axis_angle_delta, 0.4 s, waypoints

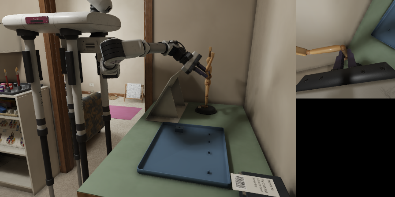R 772 26 287, 81 9 -58, -43 -59 -68, 13. Base. Camera 781 -1124 477, -26 92 -28, 96 27 -1

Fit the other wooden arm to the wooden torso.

position: -1.4 7.8 3.2; rotation: -0.70 -0.11 0.71 28.5; gripper: 0.0
base: 0.0 0.0 0.0
